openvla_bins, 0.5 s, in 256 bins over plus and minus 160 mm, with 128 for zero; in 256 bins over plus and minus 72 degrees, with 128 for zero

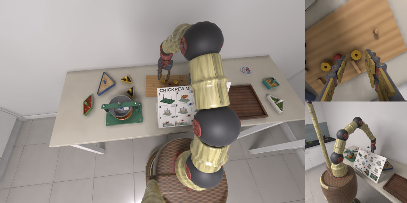R 84 -181 999, 0 46 89, -89 -40 21, 45. Camera 871, 0 -46 -89

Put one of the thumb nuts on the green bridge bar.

127 137 147 128 128 128 86
